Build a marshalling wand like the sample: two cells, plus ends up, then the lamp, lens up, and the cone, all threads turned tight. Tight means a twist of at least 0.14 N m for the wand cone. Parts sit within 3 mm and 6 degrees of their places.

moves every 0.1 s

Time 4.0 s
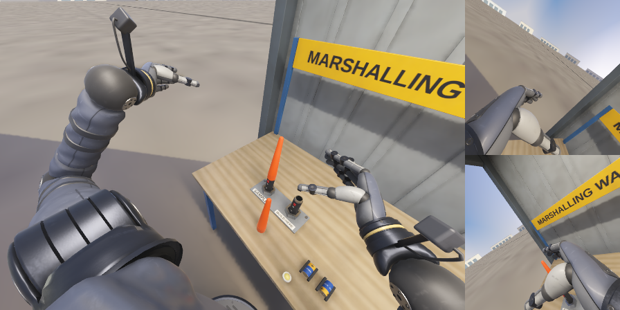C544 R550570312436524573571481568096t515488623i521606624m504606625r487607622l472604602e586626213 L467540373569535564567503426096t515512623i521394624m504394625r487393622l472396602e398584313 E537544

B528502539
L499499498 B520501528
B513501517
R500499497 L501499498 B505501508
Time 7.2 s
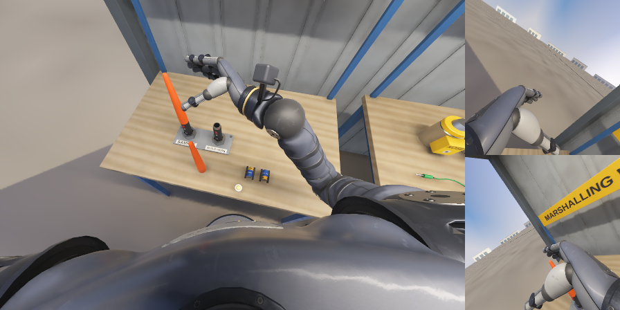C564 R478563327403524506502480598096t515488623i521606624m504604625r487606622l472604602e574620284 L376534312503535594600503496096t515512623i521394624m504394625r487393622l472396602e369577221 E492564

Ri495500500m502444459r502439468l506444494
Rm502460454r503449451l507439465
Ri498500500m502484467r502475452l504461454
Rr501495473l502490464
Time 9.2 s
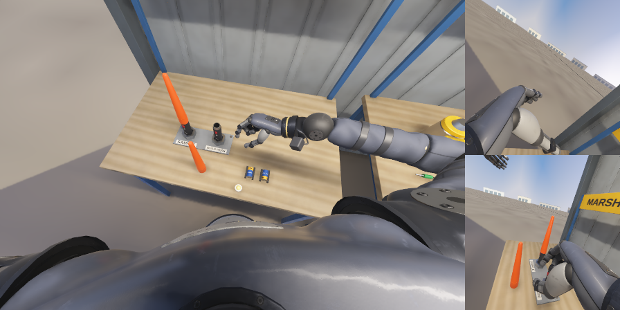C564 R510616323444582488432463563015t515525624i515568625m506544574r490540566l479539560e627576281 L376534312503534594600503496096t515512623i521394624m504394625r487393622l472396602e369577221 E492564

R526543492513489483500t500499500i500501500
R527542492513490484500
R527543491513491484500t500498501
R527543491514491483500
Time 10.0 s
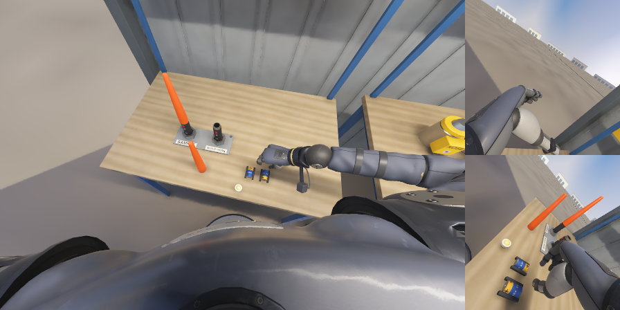C564 R537657316493598518405488529016t515524625i516568625m506544574r490540566l479539559e629578273 L376534312503535594600503496096t515512623i521394624m504394625r487393622l472396602e369577221 E492564

R515531493509496487500
R508523495507497490500
R504514497505498494500
hold
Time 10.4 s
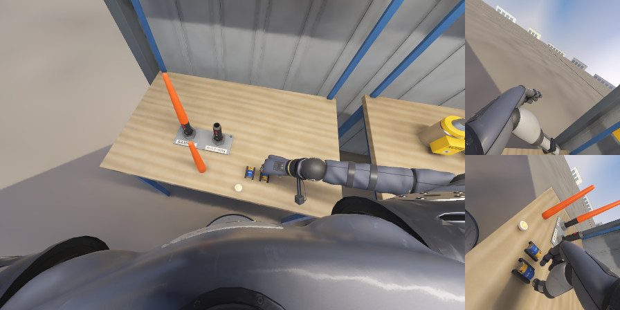C564 R542667314506596528403499524016t515524625i516568625m506544574r490540566l479539559e628584269 L376534312503535594600503496096t515512623i521394624m504394625r487393622l472396602e369577221 E492564

hold
R498504498
R497509496500499499500
R495515494
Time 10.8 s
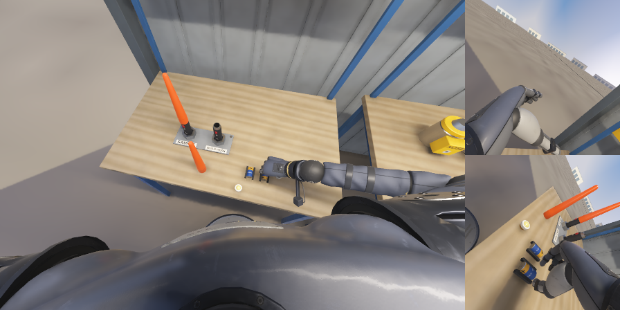C564 R541670313507596529403500523016t515524625i516568625m506544574r490540566l479539559e627586269 L376534312503535594600503496096t515512623i521394624m504394625r487393622l472396602e369577221 E492564

R494519493499499500500
R495519494
R497517496500499500500
R498512499
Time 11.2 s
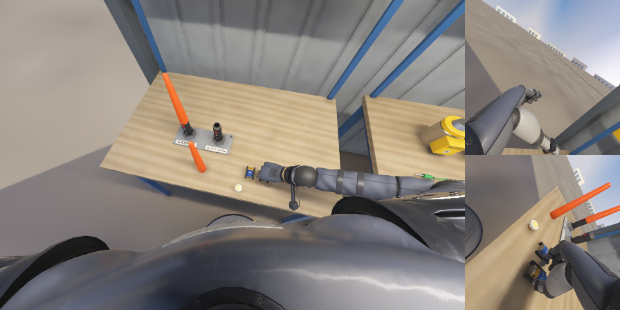C564 R539677311507596528402500522016t515524625i516568625m506544574r490540566l479539559e624591268 L376534312503535594600503496096t515512623i521394624m504394625r487393622l472396602e369577221 E492564

R499507501
R500503501
hold
hold
Rt500506500i499498501
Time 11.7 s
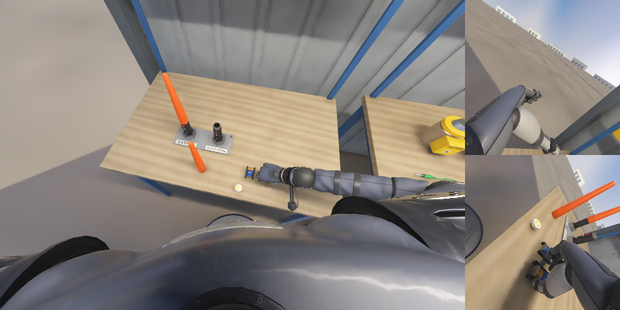C564 R539679311507596528402500522016t515524625i516568625m506544574r490540566l479539559e623592268 L376534312503535594600503496096t515512623i521394624m504394625r487393622l472396602e369577221 E492564

Rt500507500i499497501
Rt500507500i500496500
Rt500506499i500498499
Rt500503499i501494499
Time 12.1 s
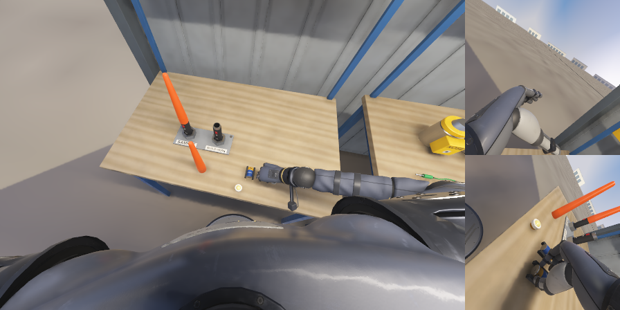C564 R539679311507596528402500522011t515530625i515568626m506544574r490540566l479539559e623592268 L376534312503535594600503496096t515512623i521394624m504394625r487393622l472396602e369577221 E492564

Rt500507498i501490498m500500498r500500498l500501498
R500500499m500500497r500500497l501500497
R499500496m500500497r500500497l501500497
R499500491t501505499m500500497r500500497l501500497
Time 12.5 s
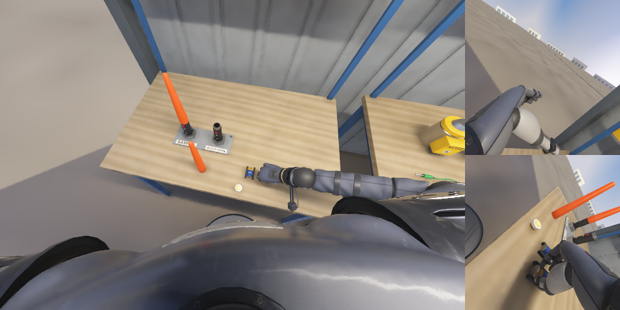C564 R539679310507596528402500522006t514532624i515564625m506544571r490540563l479539557e623592267 L376534312503535594600503496096t515512623i521394624m504394625r487393622l472396602e369577221 E492564

R498500488m500500497r500500497e501500496
R497500486m500500497l500501498
R497500487m500500497r500501498
R498501490t501504499i501496499r500501499
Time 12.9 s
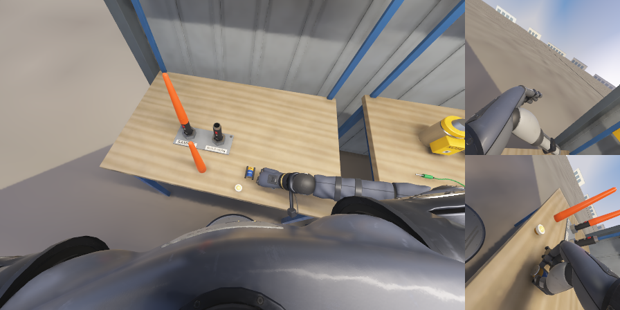C564 R538679305507596528402500522006t515532624i515563625m506544568r490540560l479540554e624593265 L376534312503535594600503496096t515512623i521394624m504394625r487393622l472396602e369577221 E492564

R499500495t500501500i500499500m500500501r500500501
R500500498t500499500i500501500l500499501
Rt500498500i500502500
Rt500497500i500503500
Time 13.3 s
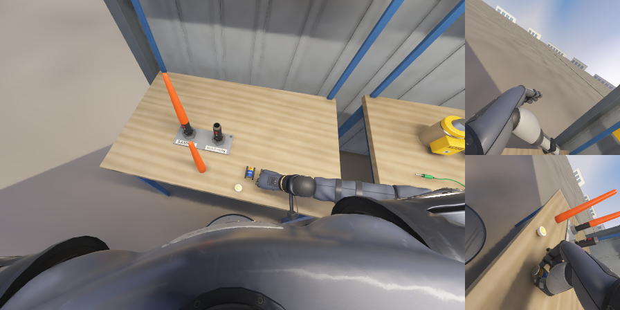C564 R537679303507596528402500522009t514531624i515565625m506544569r490540561l478539555e624593264 L376534312503535594600503496096t515512623i521394624m504394625r487393622l472396602e369577221 E492564

Rt500495500i500504500
Rt501494500i500505500m500500502r500500502l501500502
Ri500503500l500500503
Rm500500502r500500502
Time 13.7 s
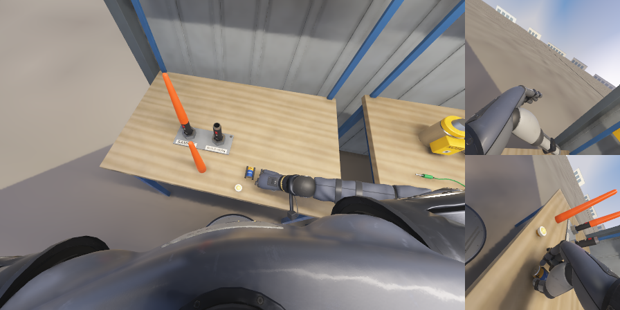C564 R538679303507596528402500522017t515525624i515570626m506544570r490540563l479539557e624593264 L376534312503535594600503496096t515512623i521394624m504394625r487393622l472396602e369577221 E492564

Rm500500502r500500502l500500502
R500501500m500500502r500500502
R500503501m500500502l501500501
R500505502m500500502r500500501
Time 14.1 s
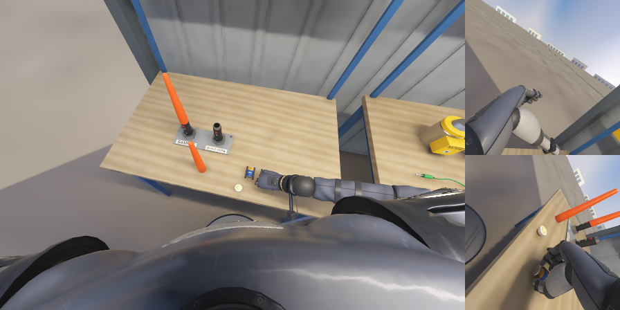C564 R538680304507596528402500522017t515524624i515570626m506544573r490540565l479539559e623593264 L376534312503534594600503496096t515512623i521394624m504394625r487393622l472396602e369577221 E492564

R500506501m500500502l500500501
R500505500r500500501
R500503500
R500501500
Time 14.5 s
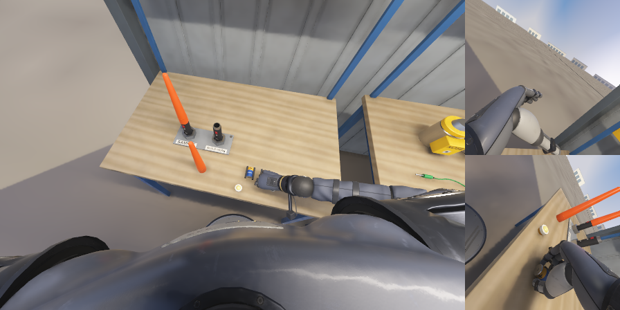C564 R538682304507596528402500522017t515524624i515570626m506543574r490540566l478539560e623595264 L376534312503535594600503496096t515512623i521394624m504394625r487393622l472396602e369577221 E492564

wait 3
R500499499t500504500i500496500
Rt500505500i500495500
Rt500505500i500495500
Rt500505500i500494500
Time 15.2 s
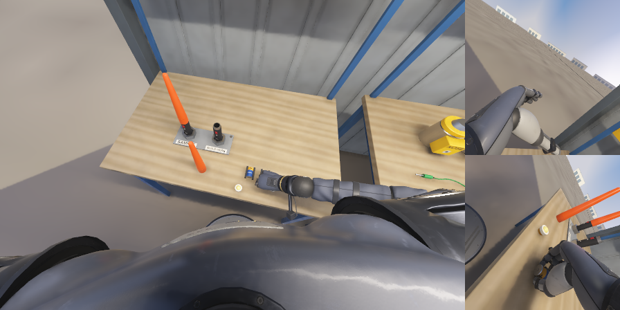C564 R537682304507596528402500522012t515528624i515567626m506543574r490540566l478539560e623594264 L376534312503535594600503496096t515512623i521394624m504394625r487393622l472396602e369577221 E492564

Rt500503499i500496499
Rt501509497i501490497m500500498r500501498l501500498
Rt501516495i502484494m500500497r500500497
Rt501517495i502483494l501500497
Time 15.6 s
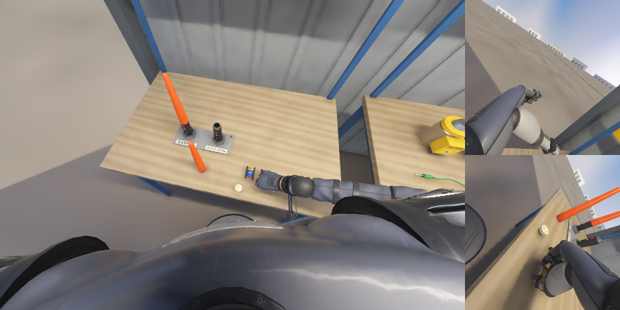C564 R537682304507596528402500522010t515529624i515565625m507544572r490540564l479539558e623594263 L376534312503535594600503496096t515512623i521394624m504394625r487393622l472396602e369577221 E492564

Ri503483495m500500497r500500497l501500497
R500497500t502517495m500500497r500500497
R500494500m500500497r500500497l500500498
R500489500m500500497r500500497l500500498
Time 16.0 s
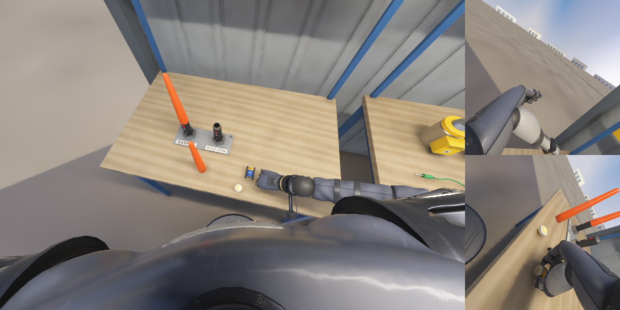C564 R537680304507596528402500522010t515529624i516564625m507544569r491540561l479539555e623594264 L376534312503535594600503496096t515512623i521394624m504394625r487393622l472396602e369577221 E492564

R500486500
R500486500m500500497r499501497l500501498
R500489500
R500493500m500500497l500501498
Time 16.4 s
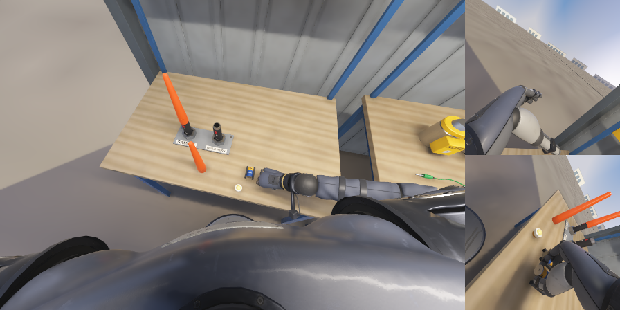C564 R538675304507596528402500522009t515529624i516564625m507544566r490541558l479540553e625591264 L376534312503534594600503496096t515512623i521394624m504394625r487393622l472396602e369577221 E492564

hold
Rm500501498r500501499l500501499
hold
R499499501499500500500
R496491506496502502500r500501499l500501499
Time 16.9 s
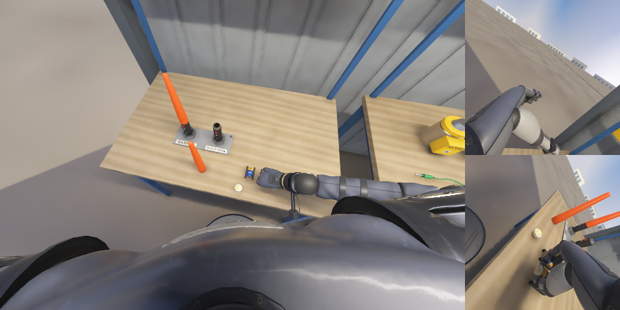C564 R537674304507596528402500522010t515529624i516564625m507545563r490541557l478541551e625591265 L376534312503534594600503496096t515512623i521394624m504394625r487393622l472396602e369577221 E492564

R491482513492505505500
R483475523488507507500
R476472531486508509500
R473471535485508510500
